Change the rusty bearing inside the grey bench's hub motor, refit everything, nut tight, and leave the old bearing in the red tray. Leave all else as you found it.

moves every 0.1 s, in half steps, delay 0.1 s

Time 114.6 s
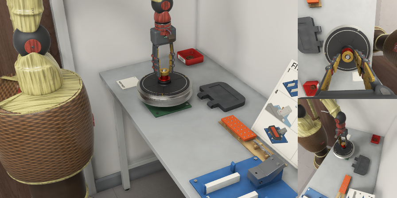C532 R510677592500600500413500452050e440532569

R497496497500394500500
R497496497500394500500
R500496498502410500500
R500498498502430500460
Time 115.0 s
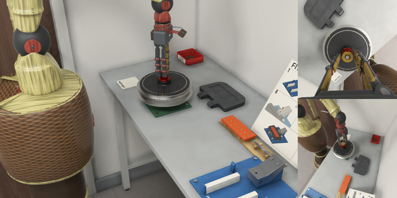C532 R510676592500600500474500403050e440532569

R498498498500456500460
R497498497500478500460
R497496497500490500500
R498496498500502500460
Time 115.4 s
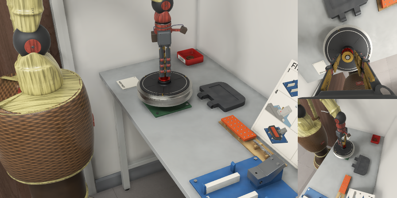C532 R510677592500600500510500401048e440532569

R500496498500532500460
R500496498500564500490
R498496498500588500490
R498496498500600500490
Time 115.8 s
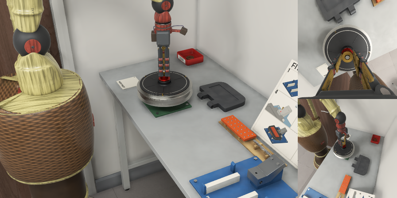C532 R510677592500600500488500401040e440532569

R498496498500606500500
R498496498500608500500
R498496500500610500500
R498496500498610500500
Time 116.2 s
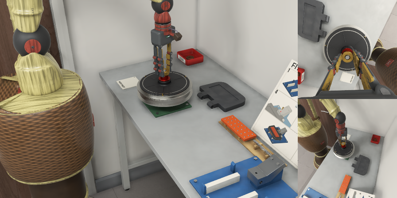C532 R510677592500600501422500438040e439532568

R500496500498608500500
R500496500500608500500
R500498500500608500500
R500498500500608500500
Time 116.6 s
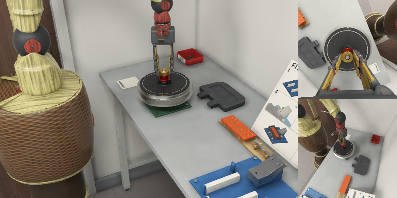C532 R510677592500600500401500514040e439532569

R500498500500608500500
R500498500500608500500
R500496500500608498500
R500496500500610498500
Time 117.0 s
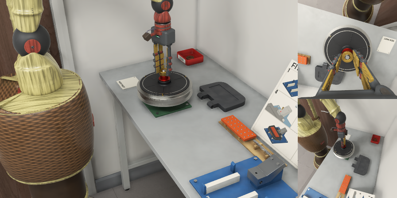C532 R509677592500600499442500581040e440532569

R502496500500610498500
R502496500500608498500
R502496500500608498500
R502496500498608498500
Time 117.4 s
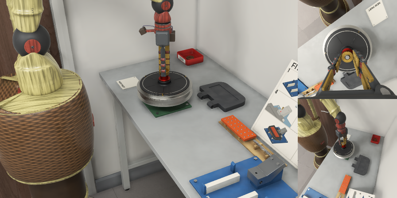C532 R509677592499600500519500598040e440532569

R502496498498608498500
R502496498498608498500
R502498498500608500500
R502498498500610500500
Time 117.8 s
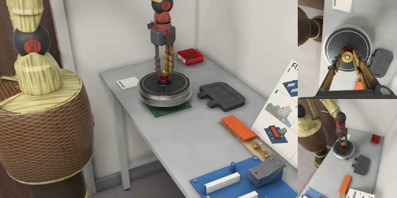C532 R509677592500600500584500553040e440533569

R500498498498610500500
R500498498498608500500
R500496498500608500500
R500496498500606500500
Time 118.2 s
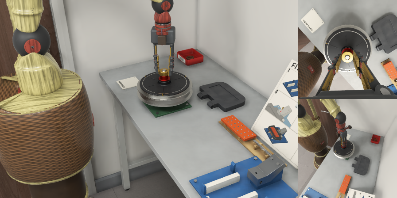C532 R510677592500600500597500475040e440533569

R500496498500590500500
R500496498500570500510
R500496498500544500500
R500496498500524500500
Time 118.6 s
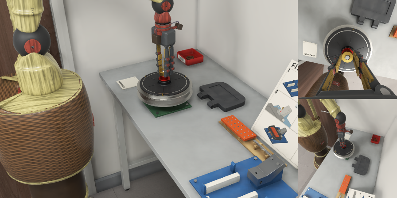C532 R510677592500600500560501420040e440533569

hold
R497498497
hold
hold
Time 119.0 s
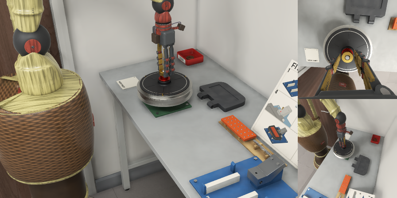C532 R510677592500600500551501414050e440532569

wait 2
R498498498500468500500
R498498498500436500500
R498496498500412500500
R497496497502398500500
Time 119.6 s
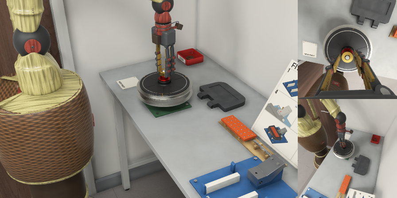C532 R510677592499600500570500428050e440533569

R497496497502394500500
R499498496500392500500
R500498498500392500500
R498496498500392500500
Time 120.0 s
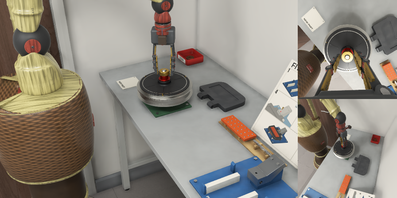C532 R510677592500600500600500499050e440533569

R498496498502392500500
R498496498502392500500
R499498496500394500500
R499498496500392500500
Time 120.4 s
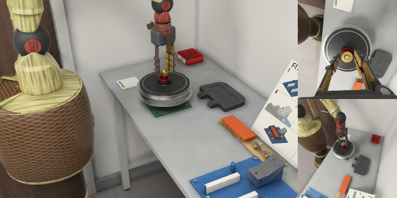C532 R510677592500600500570500572050e440532569

R500498498500392500500
R498496498500392500500
R498496498500392500500
R497496497500392500500
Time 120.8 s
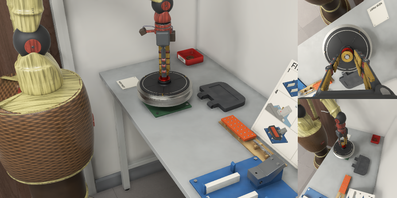C532 R510677592500600499496501600050e440532569

R499496496500392500500
R500496498500392500500
R500498498500392500500
R498498498500394500500
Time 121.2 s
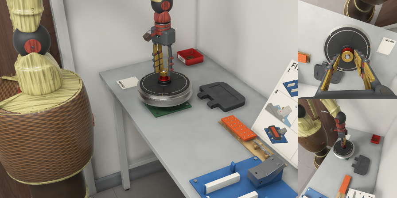C532 R510677592500600499424501565050e439532569

R498498498502394502500
R498496498502392500500
R499496496500392500500
R497496497500392500500
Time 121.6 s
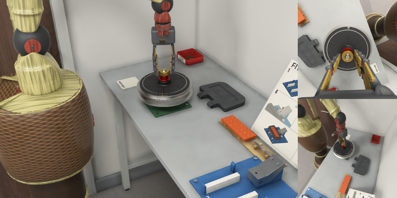C532 R510677592500600500400500491050e440532569

R500496498500392500500
R500498498502392500500
R498498498502392500500
R497498497500396500500
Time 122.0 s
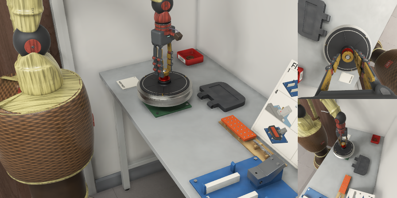C532 R510677592500600500439500421050e440532569

R497496497500410500500
R498496498500430500460
R500496498502456500460
R500496498502476500460
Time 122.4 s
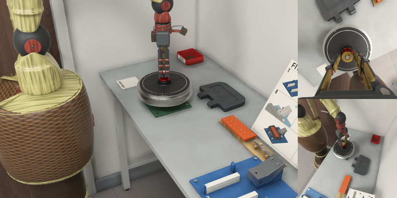C532 R510677592500600500501500400050e440532569

hold
R497498497500504500500
R498498498500532500460
R498498498500562500460
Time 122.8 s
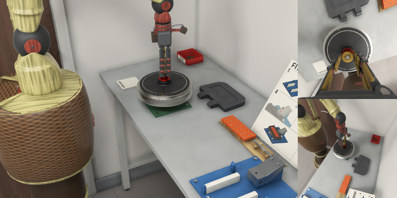C532 R510677592500600501510501401041e440532569

R498498498500586500500
R498498498500602500500
R498498498498608500500
R498498498498608500500
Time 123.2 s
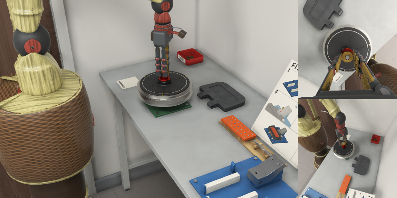C532 R510677592500600501453501412040e440532569

R498498500500608500500
R498498500500608500500
R498498500500608500500
R500498500500608500500
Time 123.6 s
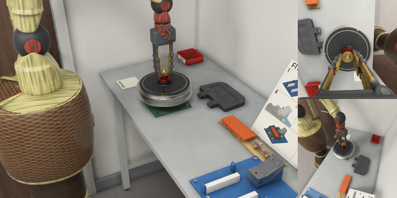C532 R510677592501600500404501474040e439532569

R500498500500610500500
R500498500500610500500
R500498500500608500500
R500498500500608500500
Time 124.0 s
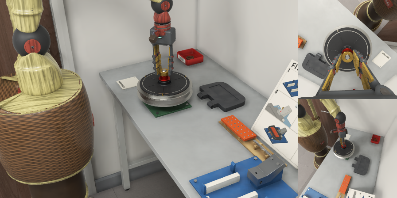C532 R509677592500600499415501553040e440533569

R500498500500608500500
R500498500500608498500
R502498500500608498500
R502498500500608498500
